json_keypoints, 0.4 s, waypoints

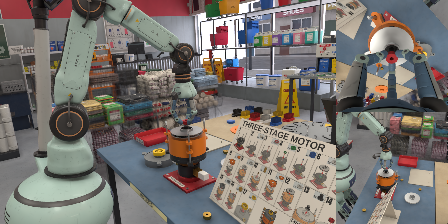R 375 -86 1048, 0 1 -100, -6 100 1, 21, tips 0 -19 146, 17 8 146, -16 10 146. Base. Camera -186 -898 1327, 50 83 -24, 85 -53 -8
{"arm": {"points": [375.0, -86.3, 1167.7, 376.4, -106.2, 1047.6, 373.9, -65.1, 1047.8], "thumb": [0.0, -18.7, 146.1], "index": [16.7, 8.0, 146.3], "middle": [-15.8, 10.0, 145.8]}, "base": [0.0, 0.0, 0.000]}

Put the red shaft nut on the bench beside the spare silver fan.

{"arm": {"points": [375.6, -86.1, 1171.2, 385.4, -94.0, 1051.1, 365.1, -77.3, 1051.3], "thumb": [0.0, -3.7, 138.9], "index": [-3.6, -3.0, 134.2], "middle": [2.9, -0.1, 135.0]}, "base": [0.0, 0.1, 0.000]}
